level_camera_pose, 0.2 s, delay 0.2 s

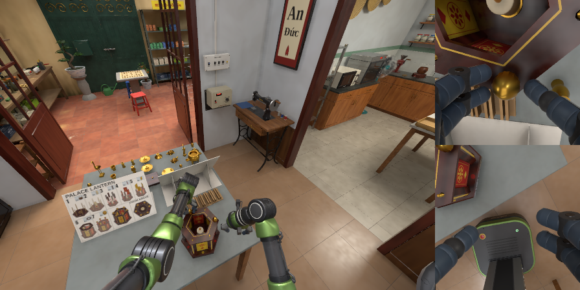R 80 745 353, 0 99 17, 100 0 2, 53, tips 0 -36 145, 12 35 146, -12 34 146. L -156 857 509, 18 98 6, -92 19 -33, 30, tips 0 24 145, 12 -23 147, -12 -23 147. Base. Head -6 38. Camera 1841, 0 62 79, 100 0 0
R520686338500599517600500502053t500500500i500500500m500500500 L461714377518598506408519467030t500500500i500500500m500500500 B500500500 E500500

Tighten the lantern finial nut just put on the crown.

L461714377504598518483518403031t500501500
